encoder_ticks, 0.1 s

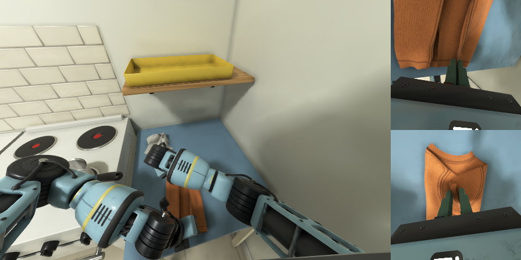R joints 71 -12 -67 62 20 -100 34, 515 65 838, 30 -24 -92, 41 -84 36, 16. L joints 91 24 -117 130 31 -60 135, 282 -2 827, 20 -42 -88, 15 -88 45, 3. Torso joints 469. Base. Head -3 40. Camera 157 -4 1397, 76 -4 -65, -5 -100 0
2851,1906,1281,2753,2280,909,2430,16,3085,2323,716,3527,2397,1371,3582,3,469,0,0,2048,2016,2505

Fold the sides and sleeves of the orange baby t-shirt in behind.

2852,1898,1281,2744,2279,910,2431,24,3097,2324,703,3532,2393,1377,3593,21,469,0,0,2048,2016,2506
